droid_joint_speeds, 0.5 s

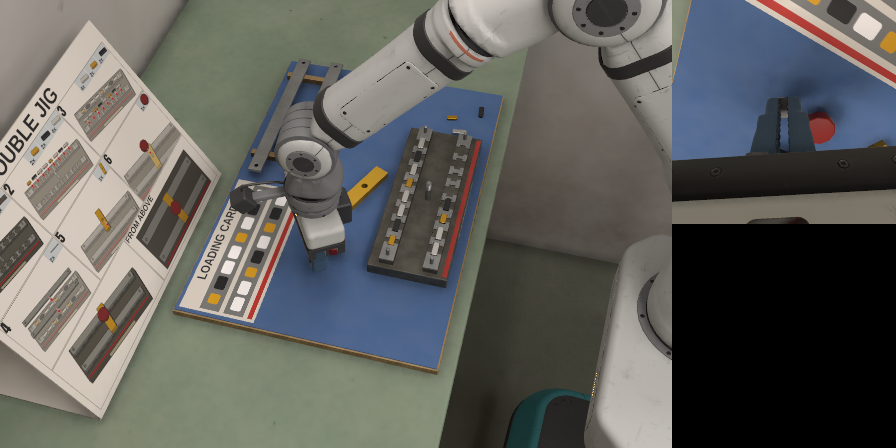R joints -10 28 109 0 43 -27, 556 83 46, 1 0 -100, 59 -81 0, 7. Torso joints 429. Camera 269 738 991, 23 -59 -77, -94 -33 -3

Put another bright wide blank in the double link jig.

[0.00, -0.02, 0.00, 0.00, 0.02, 0.04, 1.00, 0.000]
